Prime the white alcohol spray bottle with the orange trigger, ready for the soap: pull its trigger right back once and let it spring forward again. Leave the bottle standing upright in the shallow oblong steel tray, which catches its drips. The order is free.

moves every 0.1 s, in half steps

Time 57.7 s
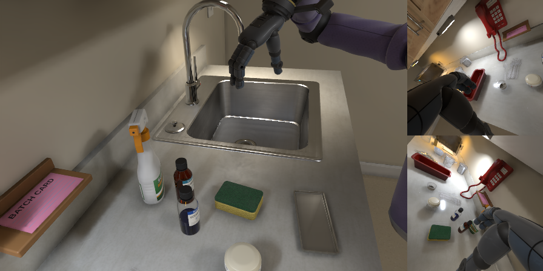C533 R523554389499600500412499453082t517489604i526592607m507592607e574549457 L553543288500600500588500547082t517511604i526408607m507408607e618518238

R504498499t500501500i500499500m500499500 L504498499
R497498497503502503500t500504501i500497500
R484498493510506509500t500512503i500491501m500495501
R470500488515510516500t500507502i500497501m500499501
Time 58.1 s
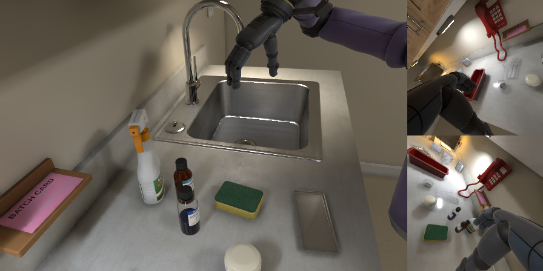C533 R521554389497600503411498455081t517493605i526590607m507590607e574545457 L553543288500600499588500547082t517511604i526408607m507408607e618518238

R459500484518512519500t500514502i500492501m500496500
R452502480521514522500t500500499i500497499m500497499
R446502478524514523500t500499499i500498499m500498499
R439504476524514523500t500498498i500497499m500497499
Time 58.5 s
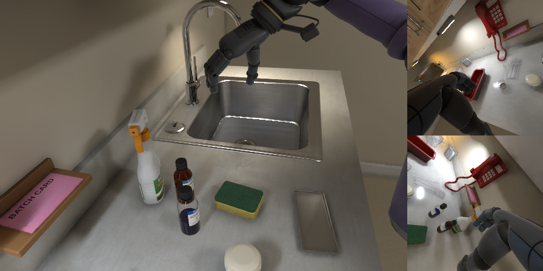C533 R508555385481596522407490464070t517499606i526585607m507585607e574524452 L553543288500600499588500547082t517511604i526408607m507408607e618518238

R435502476521514522500t500501500i500498500m500499500
R428502474521514522500t500514501i500489500m500494500
R418504471521512522500t500504500i500495500
R412504467519510521500i500495500m500495500
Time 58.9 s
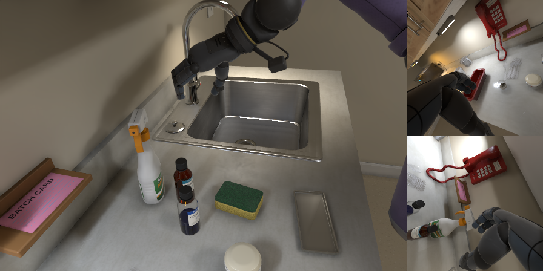C533 R490556379470587540406481471056t517507606i526579607m507579607e566509435 L553543288500600499588500547082t517511604i526408607m507408607e618518238

R410502466515510518500t500501500i500496500m500498500
R411500470515508516500t500514499i500488499m500493500e445508418
R416500472511506513500t500502500i500496500m500495500e441536437
R432502479508506510500t500508499i500493499e453538450
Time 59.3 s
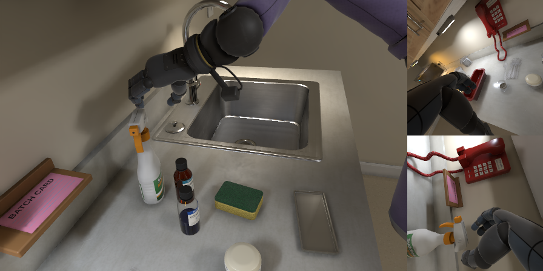C533 R473557373465580549407475475043t517513606i526572606m507572606e555509418 L553543288500600499588500547082t517511604i526408607m507408607e618517238

R452500486505504509500t500494500i500501500m500501500e468528461
R473496491504502505500e479524478
R490496497e487520494
R500496500501500502500
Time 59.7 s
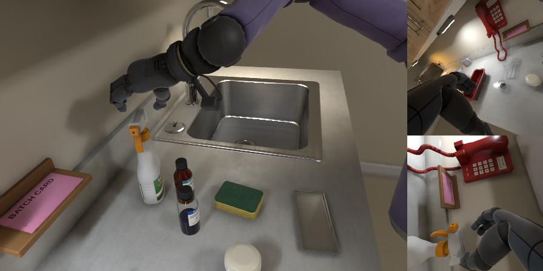C533 R465557371464577552407472476049t517508606i526573606m507573606e550514413 L553543288500600499588500547082t517511604i526408607m507408607e618517238

hold
hold
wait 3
R506494500
hold
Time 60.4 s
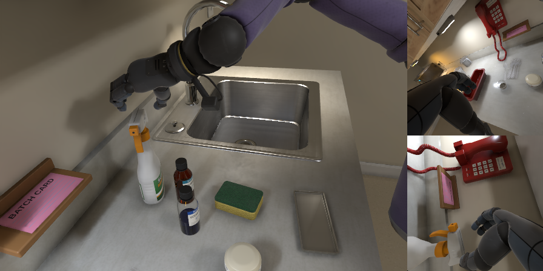C533 R465557371463577552407472476050t517507606i526573606m507573606e550515413 L553543288500600499588500547082t517511604i526408607m507408607e618517238

hold
hold
R497514508
R491532516
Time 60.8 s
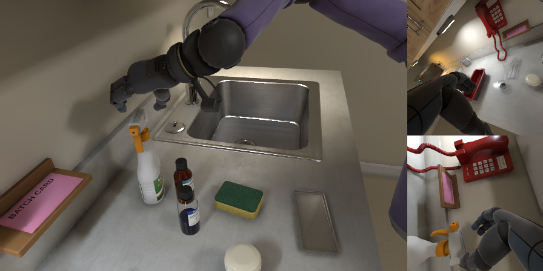C533 R465559373463577552407472476050t517507606i526573606m507573606e550515413 L553543288500600500588500547082t517511604i526408607m507408607e618517238

R488542520t500509500i500493500m500496500
R488540520t500504500i500495500m500495500
R491532516t500504500
R496524512t500510499i500492499m500495500
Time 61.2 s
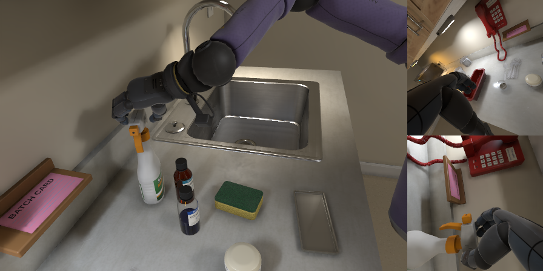C533 R462568376463577552407472476040t517512606i526568606m507568606e548519415 L553543288500600499588500547082t517511604i526408607m507408607e618517238

R500510506t500500499i500499500m500499500
R503500501500498500500t500499500
hold
R504496499500500500500t500504500i500495500m500495500
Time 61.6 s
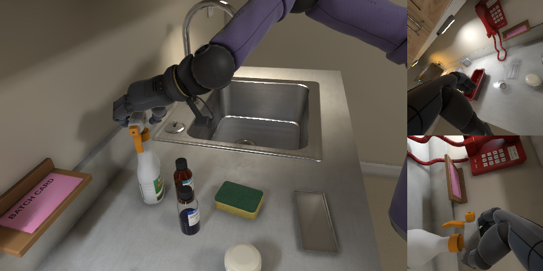C533 R461569377463577552407472475038t517513606i526567606m507567606e548520415 L553543288500600499588500547082t517511604i526408607m507408607e618517238

Rt500505500i500495500m500495500
Ri500495500m500495500
Rt500504500i500495500m500495500
Rt500504500i500495500m500495500
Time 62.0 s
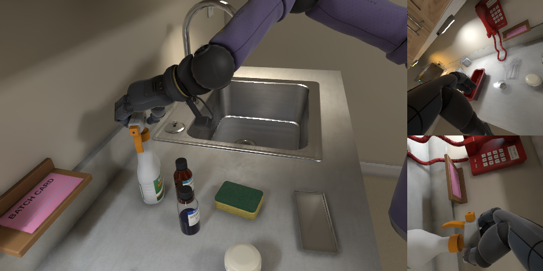C533 R461569377463577552407472476028t517518606i526562606m507562606e548520415 L553543288500600499588500547082t517511604i526408607m507408607e618517238

Rt500504500i500495500m500495500
Rt500505500i500499500m500495500
Rt500507498i500496498m500498499
Rt502522493i500486494m500493497
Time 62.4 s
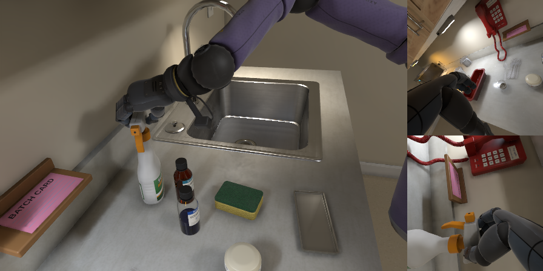C533 R461569377463577552407472476022t517521606i526559607m507559607e548520415 L553543288500600499588500547082t517511604i526408607m507408607e618517238

Rt504534485i500477489m500487495
Rt504537483i500475487m500486495
Rt505536482i500474486m500485494
Rm500485494
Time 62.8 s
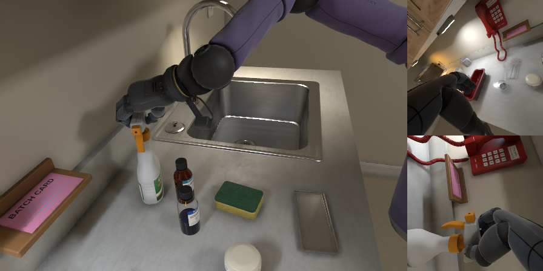C533 R461569377463577552407472476019t517523605i526557606m507558606e548520415 L553543288500600499588500547082t517511604i526408607m507408607e618517238

hold
Ri500474486
hold
hold
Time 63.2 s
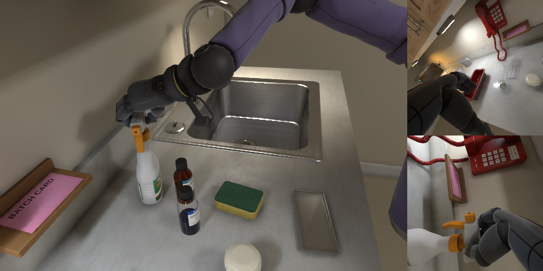C533 R461569377463577552407472475018t517523605i526557606m507558606e548520415 L553543288500600499588500547082t517511604i526408607m507408607e618517238

R506470510502506493500
R510448526501510487500
R523442553500506489500
R541452579500498494500
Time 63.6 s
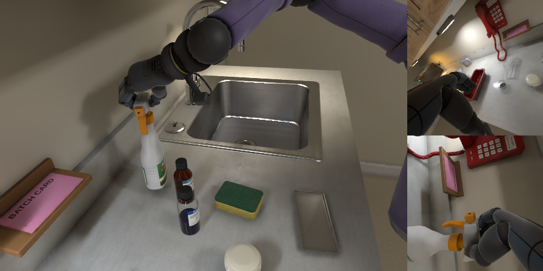C533 R465561385472579554404480479018t518523605i526557606m507557606e551517419 L553543288500600500588500547082t517511604i526408607m507408607e618517238

R554464573501484497500
R560470550502470499500
R558476523500462500500
R553476505500460500500 L503498497
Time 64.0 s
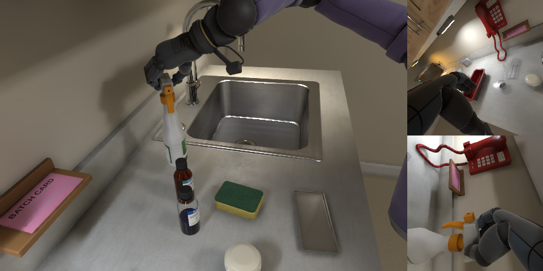C533 R474557395463579548410480462018t517523605i526557606m507557606e562522440 L553543288500600499588500547082t517511604i526408607m507408607e618517238

R552478497500460500500
R552478495500462500500
R549480494500462500500
R546478491500460500500
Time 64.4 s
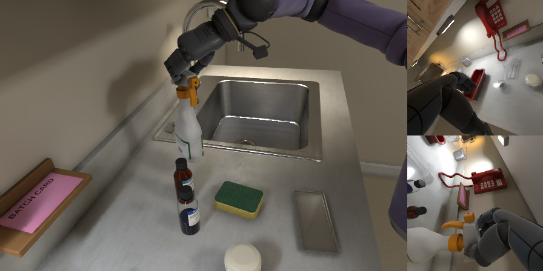C533 R485553394449579533427480434018t518523605i526557606m507557606e569533452 L553543288500600500588500547082t517511604i526408607m507408607e618517238

R546480491500460500500
R546480491500462500500
R546482491500462500500
R545482489500462500500
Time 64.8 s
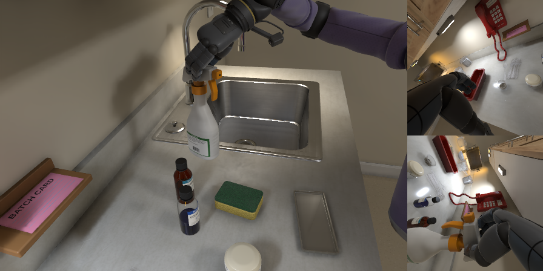C533 R494551391442579517449480416018t518523605i526557606m507557606e573546457 L553543288500600500588500547082t517511604i526408607m507408607e618517238

R547484488500462500500
R544486487500460500500
R542486486500460500500
R541488484500462500500
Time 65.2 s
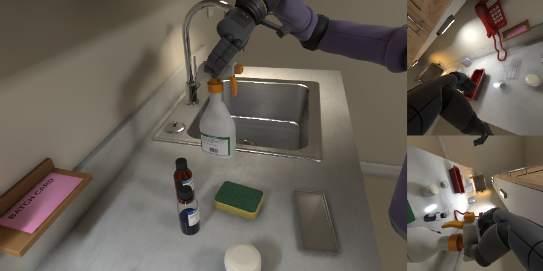C533 R503549388439579499476480405018t518523605i526557606m507557606e574554458 L553543288500600499588500547082t517511604i526408607m507408607e618517238

R541490484500462500500
R540492482500462500500t503537482i500475487e503500501
R540492480500460500500
R539494479500460500500
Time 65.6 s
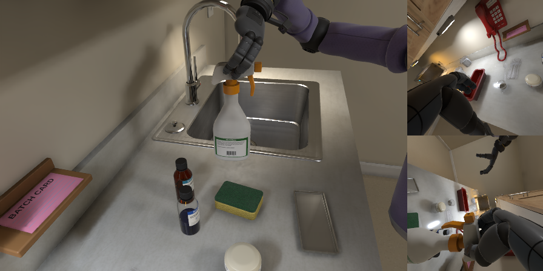C533 R510548384442579482505481402018t517523605i526557606m507557606e575556458 L553543288500600499588500547082t517511604i526408607m507408607e618517238

R537496479500462500500
R534498478500462500500
R536500476500462500500
R535500474502462499500
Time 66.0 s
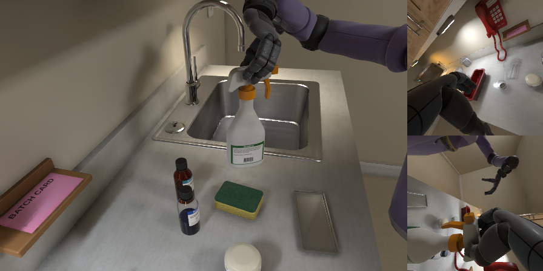C533 R517549378449579466532481407018t517523605i526557606m507557606e574554458 L553543288500600499588500547082t517511604i526408607m507408607e618517238

R535502474500462500500
R532504473500460500500
R532504473499460498500
R532502473499462498500
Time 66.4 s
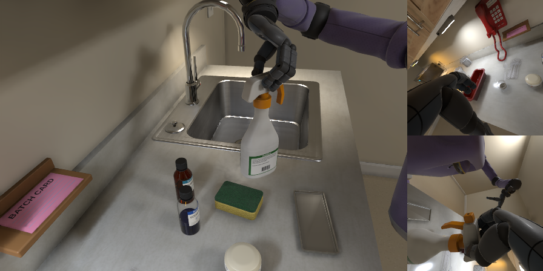C533 R524551372462580453558481421018t517523605i526557606m507557606e573546457 L553543288500600499588500547082t517511604i526408607m507408607e618517238

R534504472500462500500e485452484
R533504470500462500500
R531504469500462500500
R532502471500460500500
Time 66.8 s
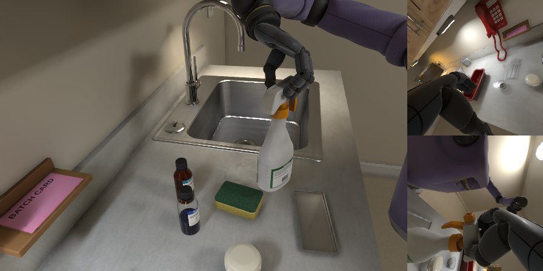C533 R530553366475580445576481438018t517523605i526557606m507557606e570536453 L553543288500600499588500547082t517511604i526408607m507408607e618517238

R533504470500460500500
R533504470500460500500
R533504470500460500500e466480462
R531504469500460500500e459500460
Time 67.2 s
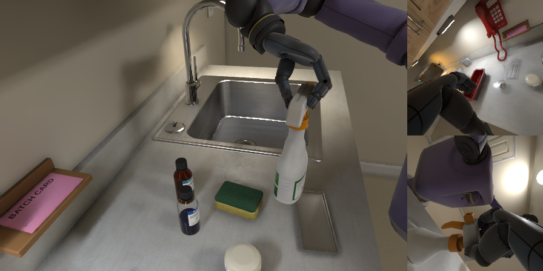C533 R537555359495580440592481466018t517523605i526557606m507557606e564529446 L553543288500600499588500547082t517511604i526408607m507408607e618517238

R531506469500462500500e459506460
R533506468498462501500e460506458
R535512467498466501500e462508457
R535520467500470500500e468506461
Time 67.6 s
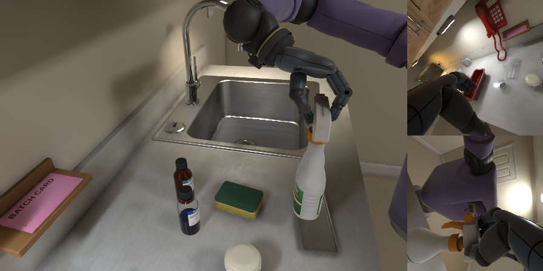C533 R544559352510580440598481492018t517523605i526557606m507557606e556530438 L553543288500600499588500547082t517511604i526408607m507408607e618518238

R532524471500482500500
R526526477500492500500
R519518488
R509504496
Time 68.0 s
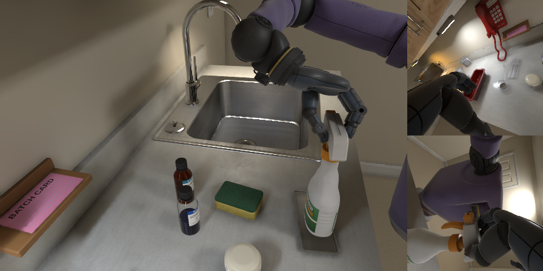C533 R548564348514580441598481498018t517523605i526557606m507557606e553531434 L553543288500600499588500547082t517511604i526408607m507408607e618517238

R504498499
hold
hold
hold
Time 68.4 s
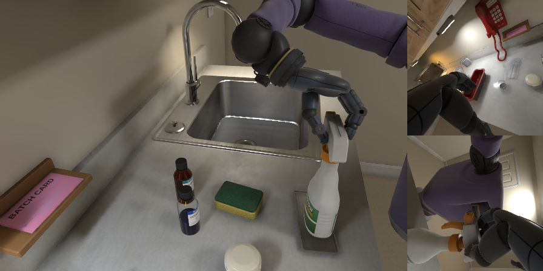C533 R548564347514580441598481498018t517523605i526557606m507557606e553531434 L553543288500600499588500547082t517511604i526408607m507408607e618517238

R503496501500498500500
R502500499500496500500
R499504498500496500500
R502506499
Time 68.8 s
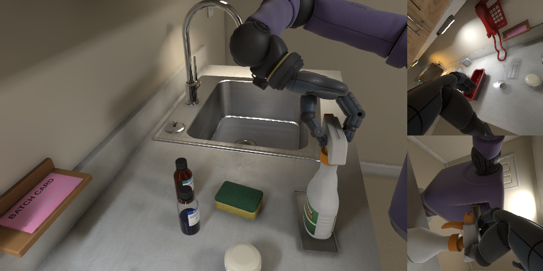C533 R547566347516580442598481500018t517523605i526557606m507557606e552531433 L553543288500600499588500547082t517511604i526408607m507408607e618517238

R503506501
R504506500
R504506500
R504506499
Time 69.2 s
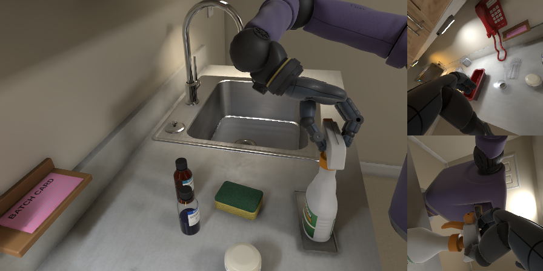C533 R548568347516580442598481500018t517523605i526557606m507557606e552532433 L553543288500600499588500547082t517511604i526408607m507408607e618517238

R502506499
R503494501
R503494501
hold
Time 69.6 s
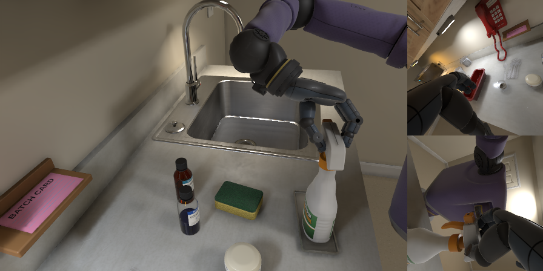C533 R547568347516580441598481500018t517523605i526557606m507557606e552532433 L553543288500600499588500547082t517511604i526408607m507408607e618517238

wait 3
R504498499t503532486i500478490m500488496
Rt501514496i500490497m500495499
Rt500499500i500501500m500501500
Rt500497500i500503500m500503500
Rt500496500i500505500m500505500
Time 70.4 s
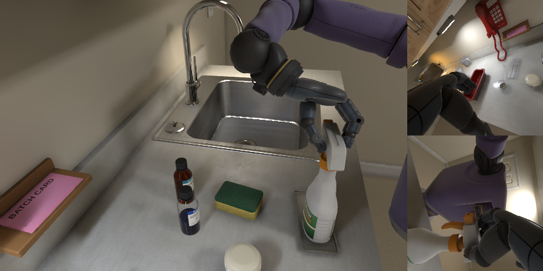C533 R548568347516580441598481500021t517521606i526558606m507558606e552532433 L553543288500600499588500547082t517511604i526408607m507408607e618517238

Rt500489500i500512500m500512500
Rt500490500i500511500m500511500
Rt500494500i500507500m500507500
Rt500499500i500501500m500501500
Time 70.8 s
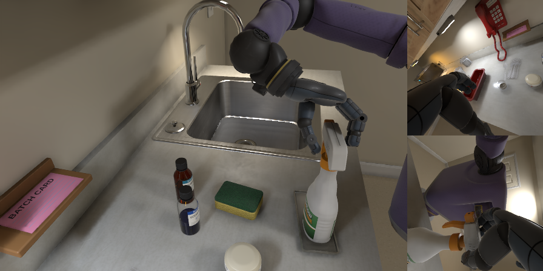C533 R548569347516580441598481500042t517512606i526569606m507569606e552532433 L553543288500600500588500547082t517511604i526408607m507408607e618517238

Ri500498500m500498500
R502494499t500497500i500502500m500502500
R500476506t500494500i500505500m500505500
R498454516502500499500t500497500i500503500m500503500
R486444531507504495500t500487500i500513500m500513500
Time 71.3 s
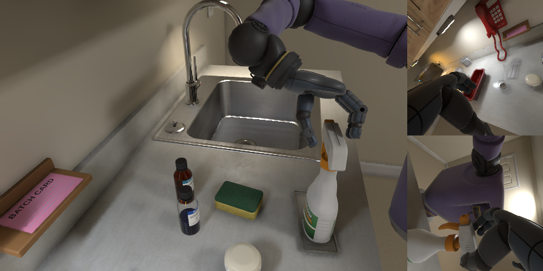C533 R547566348516580442598481500048t516508606i526572606m507572606e553531434 L553543288500600500588500547082t517511604i526408607m507408607e618517238

R472444545511506489500t500496500i500503500m500503500e502506506
R470458544512506487500t500487500i500513500m500513500e496514501
R475476535511506489500e495510498
R488488520507504495500e497506499
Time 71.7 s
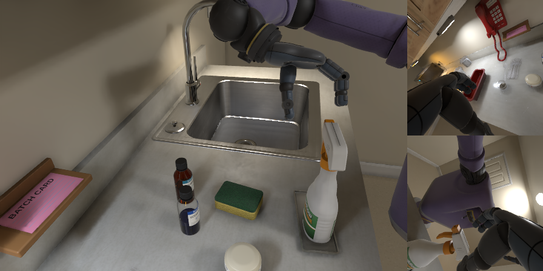C533 R541556358520583447596473494072t516496606i526584607m507584607e553533435 L553543288500600499588500547082t517511604i526408607m507408607e618517238

Re496502495
hold
hold
hold
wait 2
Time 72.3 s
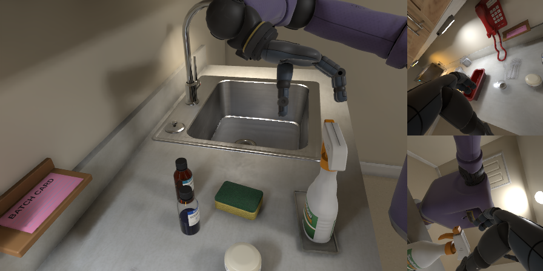C533 R540555359520583448596473493078t516493606i526587607m507587607e553533435 L553543288500600499588500547082t517511604i526408607m507408607e618517238

R503498497
hold
hold
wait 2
R503496501502502499500
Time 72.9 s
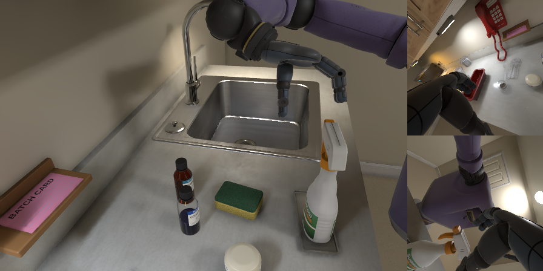C533 R540556359520583448596473493078t516493606i526587607m507587607e553533435 L553543288500600499588500547082t517511604i526408607m507408607e618517238

R498496507504506499500
R497496514506508498500
R495496519507512497500
R490496525509516496500e511494513
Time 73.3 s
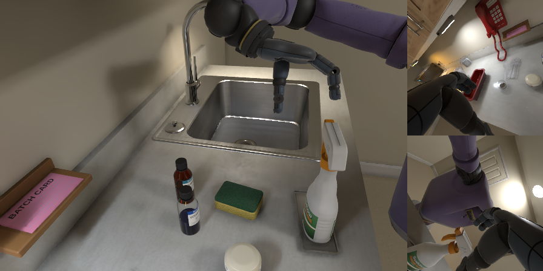C533 R539555362518585450595471486078t516493606i526587607m507587607e554533437 L553543288500600499588500547082t517511604i526408607m507408607e618517238

R489496532511520496500e515494518
R487496537515524494500e516500520
R486498542516528492500e520504524
R486500548515532490500e521506526
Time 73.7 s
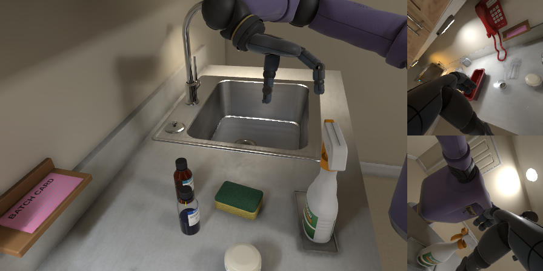C533 R535556371514589457588469464078t516493606i526587607m507587607e559533442 L553543288500600500588500547082t517511604i526408607m507408607e618518238

R488500552517534487500e523506527
R489502554515536483500e527514530
R489506556515538479500e529518532
R492510557515538477500e526522529
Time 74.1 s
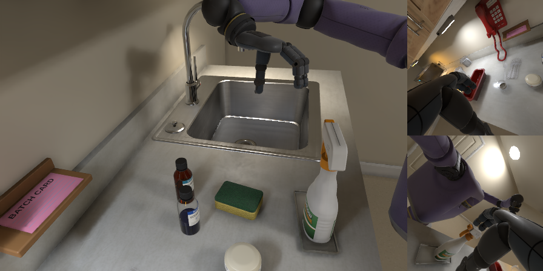C533 R532557383516592463569463438078t516493606i526587607m507587607e565537449 L553543288500600500588500547082t517511604i526408607m507408607e618517238

R493512554513538473500e525530527
R496516551512538470500e526534524
R497522548511538468500e523540521
R499526541510536464500e519544516
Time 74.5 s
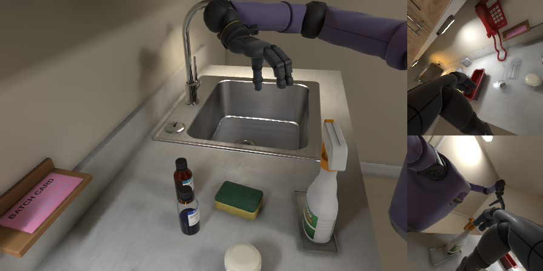C533 R530562394526590465539457419078t516493606i526587607m507587607e571545455 L553543288500600500588500547082t517511604i526408607m507408607e618518238

R501530532508532460500
R502532523506530459500e512548508 Le497502499
R502536512505526457500e507554502
R502536499504522455500e500556496
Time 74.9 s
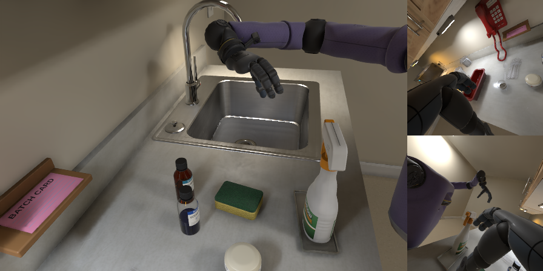C533 R530570398546580461507453412078t516493606i526587607m507587607e574556457 L553543288500600500588500547082t517511604i526408607m507408607e618518238

R503538490505518453500e496556489
R503534480506514455500e492554484
R503534469506510455500e484558476
R499530460507506457500e480552471
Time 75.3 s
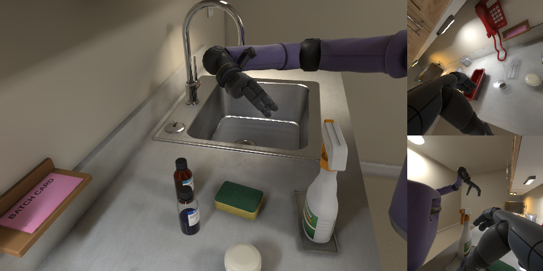C533 R530577393567562459483459410078t516493606i526587607m507587607e572569454 L553543288500600499588500547082t517511604i526408607m507408607e618518238

R500526451508502458500e476550464
R502520444508498460500e472544461
R502516439511496462500
R501512435512494465500
